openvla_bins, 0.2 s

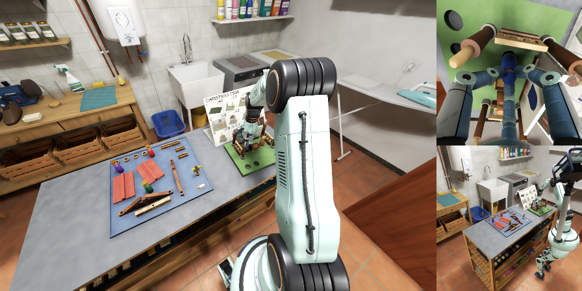R 163 -25 820, 2 68 73, -7 -73 68, 15, tips 0 -16 146, 14 7 146, -13 8 146. Base. Camera 684, 0 -69 -73

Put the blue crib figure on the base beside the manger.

128 129 129 128 128 128 1 128 128 128 128 128 128 128 128 128 128 128 128
